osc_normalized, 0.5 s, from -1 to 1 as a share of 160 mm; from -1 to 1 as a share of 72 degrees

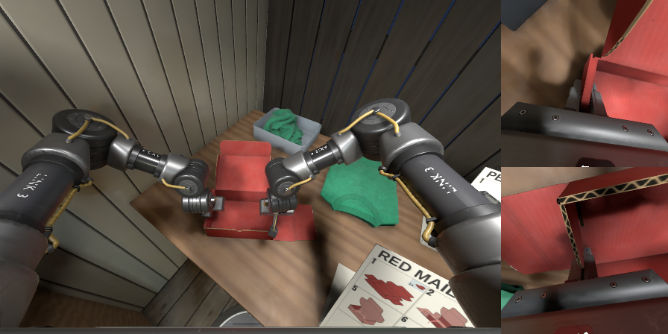R 479 -87 21, 31 0 -95, 0 100 0, 2. L 507 142 27, 45 -2 -89, -5 -100 0, 15. Base. Head 0 48. Camera 127 -1 663, 68 0 -74, 0 -100 0

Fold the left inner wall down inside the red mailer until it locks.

[0.000, 0.000, 0.000, 0.000, 0.000, 0.000, 0.99, 0.001, 0.001, -0.002, 0.002, -0.002, -0.004, 0.75, 0.000, 0.000, 0.000, 0.000, 0.000]
